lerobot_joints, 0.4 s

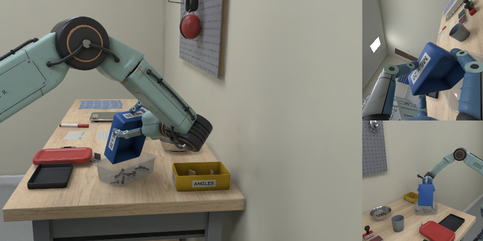R joints 24 44 83 81 100 45, 560 12 1101, 17 98 -4, -2 -3 -100, 88, tips 0 -17 146, 61 35 147, -59 34 147. Torso joints 276. Camera -206 -718 1359, 79 57 -24, 59 -81 3
{"j1.pos": 23.6, "j2.pos": 44.2, "j3.pos": 83.0, "j4.pos": 81.2, "j5.pos": 100.1, "j6.pos": 45.0, "grip.pos": 62, "thumb_x.pos": 0.0, "thumb_y.pos": -17.5, "thumb_z.pos": 146.0, "index_x.pos": 60.9, "index_y.pos": 34.6, "index_z.pos": 146.7, "middle_x.pos": -58.9, "middle_y.pos": 33.5, "middle_z.pos": 147.0, "t1.pos": 276.4}

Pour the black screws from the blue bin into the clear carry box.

{"j1.pos": 23.6, "j2.pos": 44.2, "j3.pos": 83.0, "j4.pos": 81.2, "j5.pos": 100.2, "j6.pos": 45.0, "grip.pos": 51, "thumb_x.pos": -1.0, "thumb_y.pos": -1.5, "thumb_z.pos": 138.0, "index_x.pos": 26.9, "index_y.pos": 17.5, "index_z.pos": 145.9, "middle_x.pos": -23.9, "middle_y.pos": 17.5, "middle_z.pos": 146.0, "t1.pos": 276.5}
